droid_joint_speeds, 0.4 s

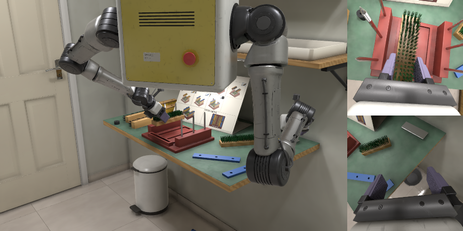R joints -17 4 15 123 34 -63 147, 397 -288 153, 72 26 -64, 34 -94 0, 94. L joints 52 60 -95 102 -159 23 53, 493 293 116, 58 -33 -75, -50 -87 0, 43. Torso joints 528. Base. Camera -930 -371 638, 87 37 -31, 38 -92 -3

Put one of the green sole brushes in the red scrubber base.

[0.00, 0.00, 0.00, 0.00, 0.00, 0.01, 0.00, 0.00, -0.23, -0.28, 0.28, -0.41, 0.19, -0.08, -0.34, 0.66, 0.002, 0.000, 0.000, 0.000]
